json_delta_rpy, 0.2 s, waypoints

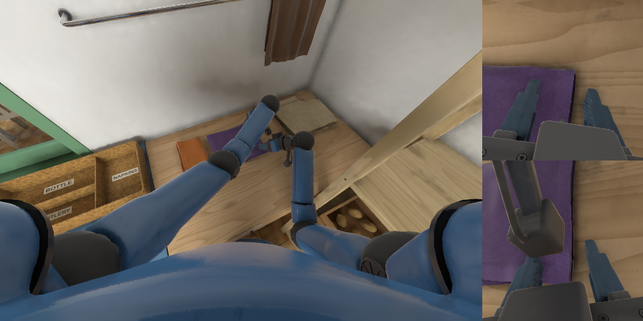R 583 -119 838, 51 47 -72, 54 -83 -15, 51. L 718 -54 840, 42 26 -87, 29 -94 -14, 52. Base. Head 0 58. Camera 100 0 1464, 53 0 -85, 0 -100 0

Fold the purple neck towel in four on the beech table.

{"right": {"position": {"x": 1.0, "y": 1.8, "z": -10.7}, "rotation": {"roll": 0.0, "pitch": -0.1, "yaw": 0.0}}, "left": {"position": {"x": 0.6, "y": -2.2, "z": -12.4}, "rotation": {"roll": 0.6, "pitch": 0.0, "yaw": 0.0}}}
